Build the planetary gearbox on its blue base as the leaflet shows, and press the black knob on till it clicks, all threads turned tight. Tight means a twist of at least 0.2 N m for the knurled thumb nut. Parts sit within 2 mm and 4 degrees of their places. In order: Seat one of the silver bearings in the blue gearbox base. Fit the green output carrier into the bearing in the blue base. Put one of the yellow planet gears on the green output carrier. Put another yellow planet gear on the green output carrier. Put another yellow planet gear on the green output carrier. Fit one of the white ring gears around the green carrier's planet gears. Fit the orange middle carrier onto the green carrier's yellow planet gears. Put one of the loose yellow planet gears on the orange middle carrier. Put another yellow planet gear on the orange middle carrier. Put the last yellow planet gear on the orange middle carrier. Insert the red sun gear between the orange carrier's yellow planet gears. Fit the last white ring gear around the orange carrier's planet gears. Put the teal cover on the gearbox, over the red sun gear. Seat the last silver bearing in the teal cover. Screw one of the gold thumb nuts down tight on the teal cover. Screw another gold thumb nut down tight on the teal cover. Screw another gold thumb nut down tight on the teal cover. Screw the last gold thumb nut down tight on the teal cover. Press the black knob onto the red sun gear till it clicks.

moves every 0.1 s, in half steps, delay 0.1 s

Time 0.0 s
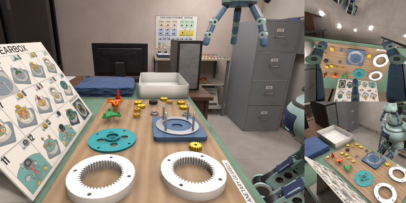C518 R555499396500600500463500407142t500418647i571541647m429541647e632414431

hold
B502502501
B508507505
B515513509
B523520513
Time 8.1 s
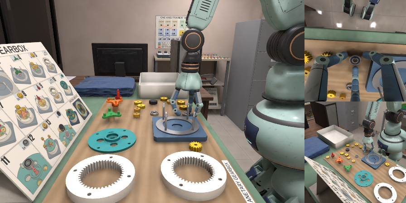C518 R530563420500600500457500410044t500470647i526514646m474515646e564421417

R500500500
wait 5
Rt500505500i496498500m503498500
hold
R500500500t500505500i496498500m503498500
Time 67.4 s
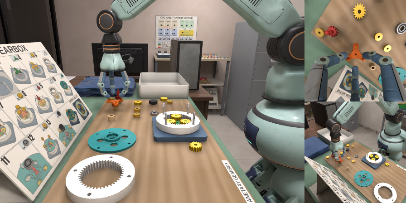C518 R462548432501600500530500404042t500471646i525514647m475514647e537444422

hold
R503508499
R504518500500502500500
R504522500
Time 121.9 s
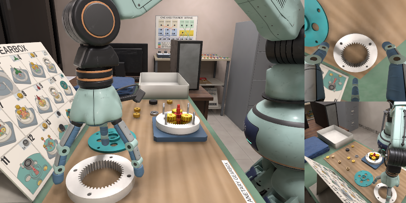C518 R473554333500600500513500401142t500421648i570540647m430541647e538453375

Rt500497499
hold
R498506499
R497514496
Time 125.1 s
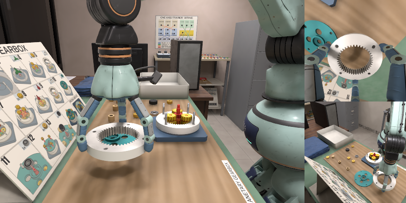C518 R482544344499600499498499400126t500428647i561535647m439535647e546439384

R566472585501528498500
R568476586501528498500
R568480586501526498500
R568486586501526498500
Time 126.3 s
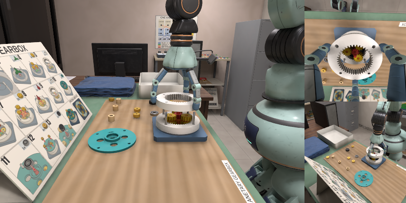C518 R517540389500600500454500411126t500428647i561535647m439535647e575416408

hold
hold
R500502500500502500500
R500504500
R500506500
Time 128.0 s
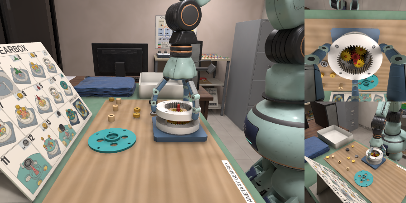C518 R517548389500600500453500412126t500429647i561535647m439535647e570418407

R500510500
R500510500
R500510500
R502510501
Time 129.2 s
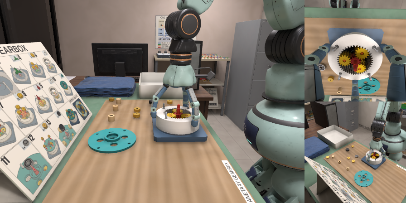C518 R517552389500600501453501411126t500429647i561536647m438535647e566420406

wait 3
Rt500515501i478487502m522487502
Rt500507501i490494502m510494502
Rt500499500i501500500m499500500
Rt500497500i502502500m498501500
Rt500496500i504502500m496502500
Rt500493500i506504500m494504500
Rt500495500i505503500m495503500
R500502500
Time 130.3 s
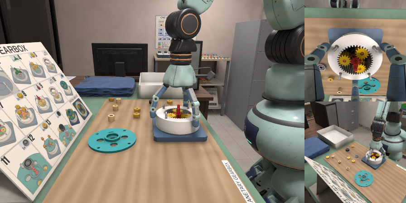C518 R517552389500600500453500412137t500423647i566538647m434538647e566420406

hold
hold
R500498500
R500490500
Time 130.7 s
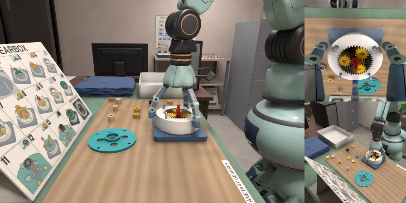C518 R517552389500600500453500412142t500420647i569540647m431540647e566420406

R500478500
R500466500
R500456500
R498452499498502499500
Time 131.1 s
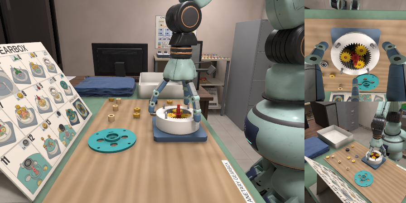C518 R517547389500600500453500412142t500420647i569540647m431540647e569418407

R496452500t500502500i499499500m502499500
R484460496500502500500t500511500i490494500m510494500
R469470490t500511500
R460482486501504498500t500510499i491495499m509495499
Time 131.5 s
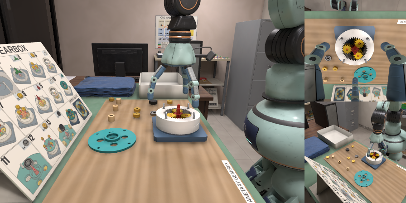C518 R515537389499600500452500412131t500427647i563536648m437536647e576415408

R454490485500506500500t500506499i492495499m509495499
R454494485500506500500t500505500i491495500m510495500
R454498485500504500500t500505500i490494500m511494500
R452500484500506500500t500506500i490494500m511494500
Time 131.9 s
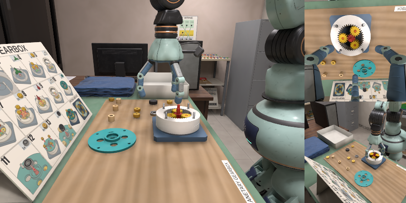C518 R505535385500600500449500414108t500436647i553530647m448530646e570418406

R454504485500506500500t500508500i490494500m510494500
R454506485499506502500t500508500i490494500m511494499
R454508485499506502500t500509500i490494496m510494495
R454510485499508502500t500508500i490494492m510494491
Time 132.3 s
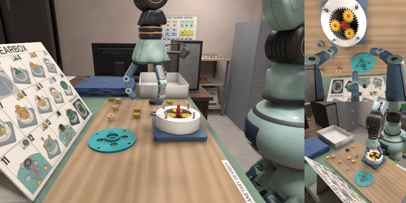C518 R495536382500600500445500417083t500444647i541523647m460523646e563422404

R454512485500508500500t500509500i489494487m510494487
R457516484500506500500t500511495i496498494m504498494
R458518485499506502500t500512492i496498494m503498494
R459522487499506502500t500512489i498499497m501499498
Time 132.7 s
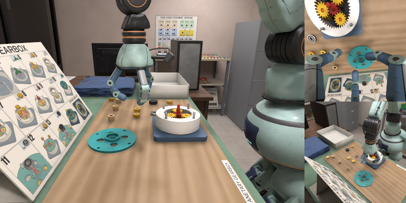C518 R485539378501600500440500420059t500457644i530517636m471517635e555427401

R459524487500508500500t500509493i498499498m502499498
R462528487502508501500t500506500i494497497m506497497
R464532488501506503500t500498503i500500499m501500500
R469536490499504502500t500500498m499500500
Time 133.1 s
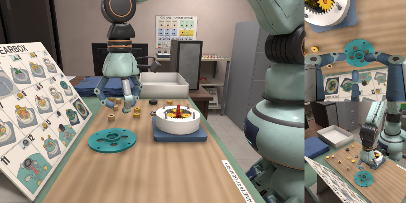C518 R477544376500600500436501423046t500468638i526515633m474515632e547434398

R472540492499506502500
R479542493500506500500t500502494
R485544494500504500500
R490546497
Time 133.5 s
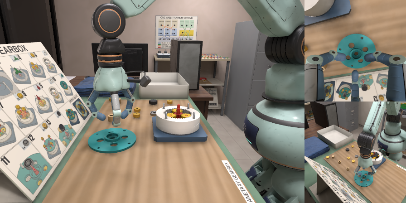C518 R471553374501600500433501426048t500468634i528516633m472516632e540441396

R495544497499502502500
R498528499
R500512500
hold
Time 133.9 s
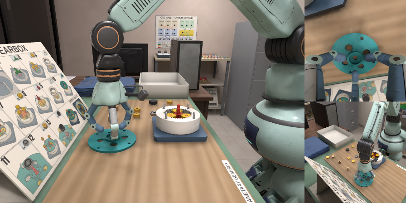C518 R470561373500600500432500426048t500468632i528516633m472516632e536446395

hold
hold
R500502500
R500508500
R500510500
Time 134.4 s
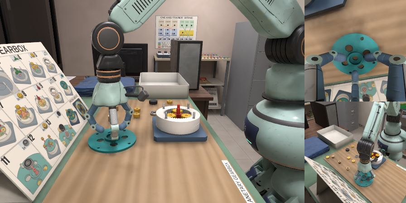C518 R470561373500600500432500426048t500468632i528516633m472516632e536446395

R500510500
R500510500
R500510500
R500510500
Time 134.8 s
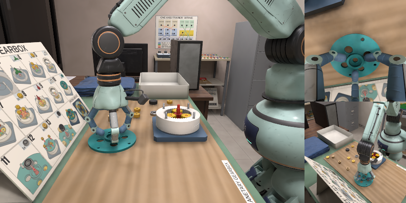C518 R470563373500600500432500426048t500468632i528516633m472516632e535447395

R500508500
R500506500
R500504500
R500506500
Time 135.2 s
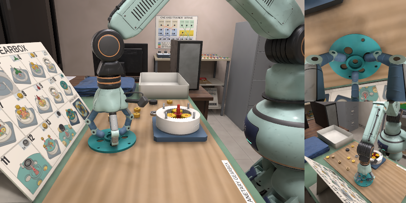C518 R470565373500600500432500426048t500468632i528516633m472516632e535448395

R500500500m500501501
Rt500500502
Rt500500501
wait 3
Rt500503500i497498500m503498500
Rt500504500i496497500m504497500
Rm504497500
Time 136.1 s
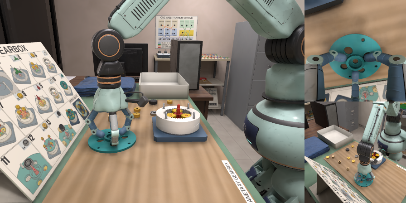C518 R470565373500600500432500426044t500470633i526515633m474515633e535448395

R500502500t500503500i496498500m504497500
Rt500503499i498499499m502499499
Rt500505498i495497497m505497497
Rt500508496i491495495m508496495
Ri490495495m510495495
hold
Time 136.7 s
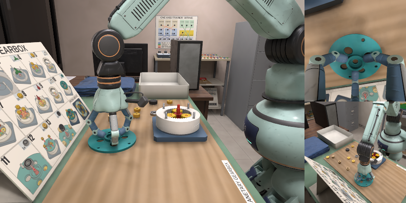C518 R470565373500600500432500426039t500473632i524514632m476514632e535448395

Rm509495496
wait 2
R500492500
R501482498500502500500
R503466499
R508452502500504500500
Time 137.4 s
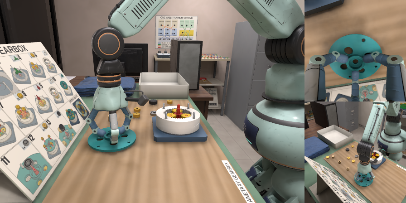C518 R470563373500600500432500427039t500473632i524514632m476514632e535447395

R525434509500508500500
R545426517501510498500
R563430522500512500500
R577442525500512500500
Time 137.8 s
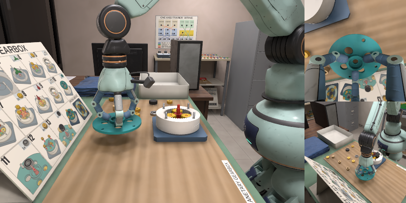C518 R477548376500600500428500431039t500473632i524514632m476514632e547434399

R584454529501514498500
R590464531501514498500
R594474532501514498500
R594482532501512498500
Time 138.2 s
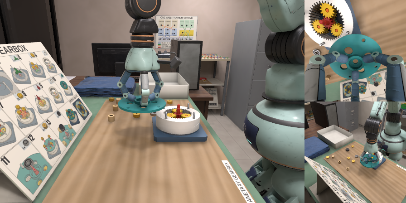C518 R493540381499600500422499438039t500473632i524514632m476514632e559424403

R592494531501512498500
R586504530499512497500
R561516521499508497500
R535524511501504498500
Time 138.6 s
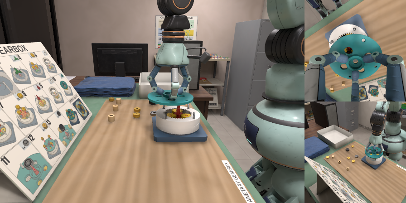C518 R513538388499600500416499445039t500473632i524514632m476514632e574416408

R513520505501502498500
hold
hold
hold
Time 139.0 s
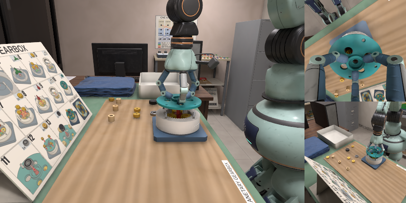C518 R517542390500600500415500447039t500473632i524514632m476514632e574416408

R500502500
R499504497499498502500
R499506497
R500508500499498502500
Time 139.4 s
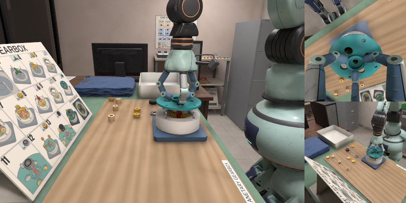C518 R517542389499600499416499446039t500473632i524514632m476514632e574416408

R500510500
R500510500
R500510500
R502510501
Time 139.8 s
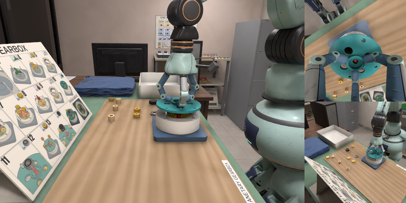C518 R517545389499600499416498446039t500473632i524514632m476514632e573417408

R500510500
R500510500
R500510500
R500510500
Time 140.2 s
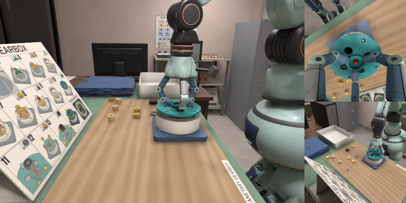C518 R517547389499600499416498446039t500473632i524514632m476514632e571417407

R500510500
R500510500
R500508500
R500508500
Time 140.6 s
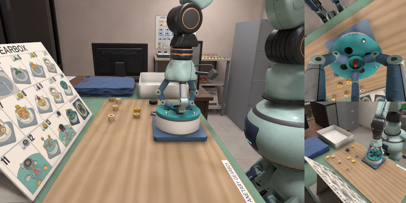C518 R517549389499600499416498446039t500473632i524514632m476514632e569418407

R500508500
R500508500
R500506500
R502506501
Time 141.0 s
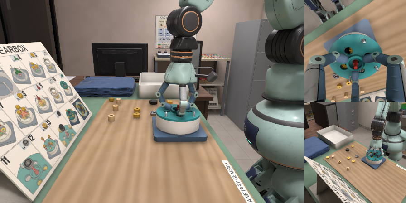C518 R517551389499600499416498446039t500474632i524514632m476514632e568419406

hold
R500500500
hold
R500500500
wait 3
Rt500503499i496497498m505498498
Rt500500499i499500500m501500500
Rt500498500i501501500m498501500
Rt500496500i503502501m497502501
Rt500496501i503502502m497502502
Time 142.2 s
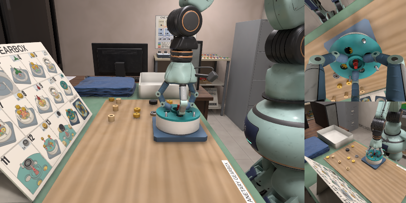C518 R517551390499600499416498446041t500472632i525514632m475515632e568419406

hold
Ri501501501
Rm497501501
Ri500500499
Rt500498500
R500496500
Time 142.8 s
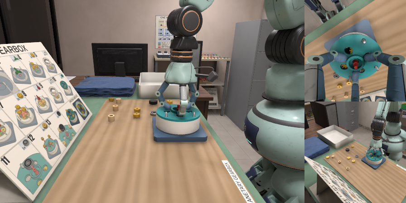C518 R517551390499600499416498446047t500469633i527516633m473516633e568419406

R500486500m497502502
R499468502t500500501m499501501
R496452507500504500500t500500501i501500501
R487454525500510500500t500502500i499499499m502498499
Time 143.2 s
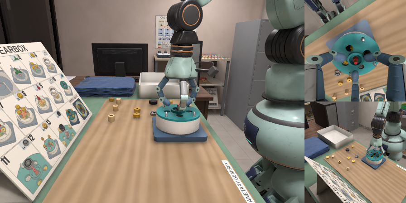C518 R517546390499600499416498446050t500467633i527516633m471517634e571418407

R472468553501516498500t500504499i495497498m506496498
R460490576501522498500t500501500i499499500m502499500
R453508586501526498500t500503499i496498498m505498498
R456524583501528498500t500499500i499500500m502499499
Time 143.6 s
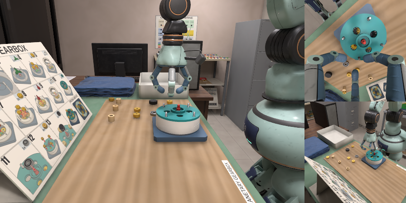C518 R511540402499600499409499458044t500470633i525514632m474515633e573416411

R459540582502528501500t500502499i495497498m505497497
R464554569502528501500t500499500i502501501m498501500
R471568555503526499500
R481570535502520501500
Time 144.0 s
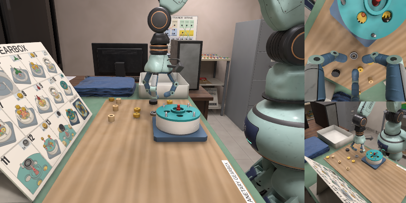C518 R501552420500600499402500480042t500470632i524514632m476514632e558424417

R492560519502514501500
R499538506502508501500
R500516500
hold
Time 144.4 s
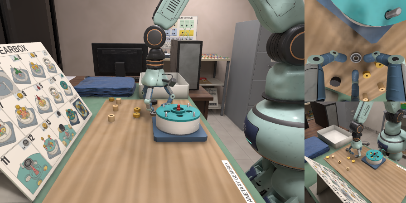C518 R500561422500600500401500487044t500470632i526515632m474515632e552429418

hold
R499508497
R497518496
R497524496
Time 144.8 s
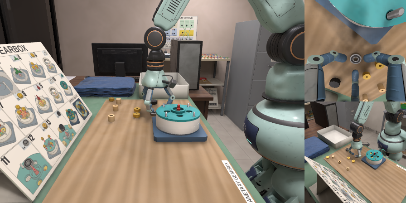C518 R500562422500600500401500487044t500470632i526515632m474515632e552429418

R498524499t500503500i496498500m504498500
R500518500
R502510501t500505500m504498500
Ri498499499m502499499
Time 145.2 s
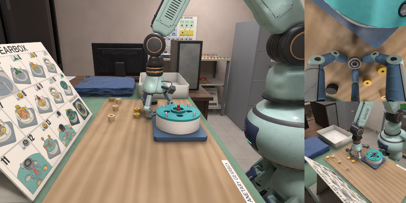C518 R500566422500600500401500487038t500472632i523513632m477514632e548432418

Ri499499500m501499500
Ri497498499m502498499
Rt500502499i495497498m505497498
Rt500504498i493496497m507496497
Rt500504498i494496497m507496497
